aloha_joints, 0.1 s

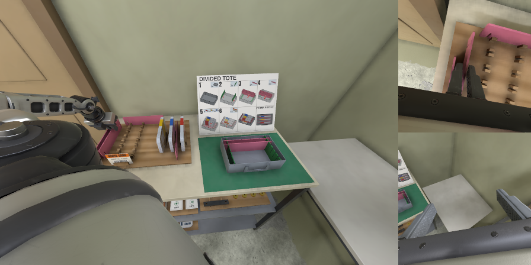R joints 19 110 36 117 -77 76 9, 377 -330 559, 87 4 -50, 27 -88 39, 110. L joints 79 115 -112 84 -90 35 18, 193 721 56, 29 31 -91, 73 -68 0, 10. Torso joints 445. Base. Head 42 43. Camera 102 55 502, 55 49 -68, 67 -75 0
[1.383, 2.015, -1.955, 1.465, -1.563, 0.610, 0.312, 0.09, 0.335, 1.926, 0.626, 2.035, -1.347, 1.320, 0.159, 1.00, 0.445, 0.000, 0.000, 0.000, 0.729, 0.749]

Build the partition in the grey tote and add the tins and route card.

[1.379, 2.014, -1.953, 1.468, -1.571, 0.610, 0.321, 0.09, 0.335, 1.926, 0.626, 2.035, -1.347, 1.320, 0.160, 1.00, 0.445, 0.000, 0.000, 0.000, 0.726, 0.749]
